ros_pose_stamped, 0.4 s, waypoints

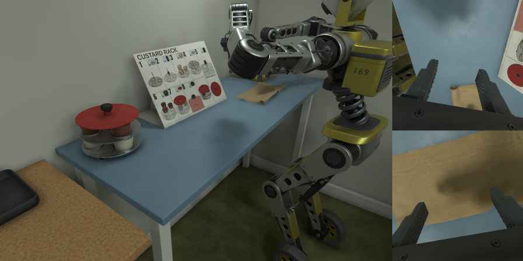R 407 -57 84, -1 0 -100, 19 -98 0, 90. L 287 302 201, 5 -13 -99, 100 -8 6, 55. Base. Camera -348 1077 463, 66 -59 -46, -66 -75 0
right_pose: {position: {x: 0.4069, y: -0.0565, z: 0.0844}, orientation: {x: 0.995, y: 0.097, z: -0.004, w: 0.000}}
right_gripper: {position: 0.0896}
left_pose: {position: {x: 0.2870, y: 0.3016, z: 0.2008}, orientation: {x: 0.733, y: 0.676, z: -0.028, w: 0.064}}
left_gripper: {position: 0.0546}
base: {forward: 0.0000, left: 0.0000, turn_left: 0.000}

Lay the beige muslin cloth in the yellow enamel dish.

right_pose: {position: {x: 0.3996, y: -0.0568, z: 0.0138}, orientation: {x: 0.995, y: 0.097, z: -0.002, w: 0.002}}
left_pose: {position: {x: 0.2871, y: 0.3016, z: 0.2007}, orientation: {x: 0.733, y: 0.676, z: -0.028, w: 0.064}}
base: {forward: 0.0002, left: 0.0000, turn_left: 0.000}
